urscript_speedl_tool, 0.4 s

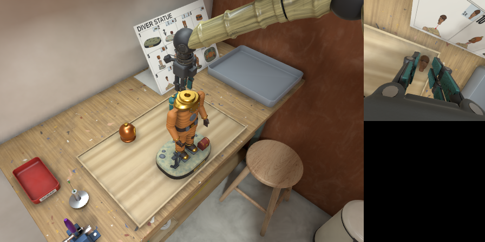R 28 659 823, 0 99 17, 63 -13 76, 32. Base. Camera 725, 2 73 69, 100 -3 0

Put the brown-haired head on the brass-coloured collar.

speedl(in_tool([0.000, 0.002, 0.067, 0.07, 0.05, 0.01]), a=5)
rq_move(183)
set_base([0.000, 0.000, 0.000])
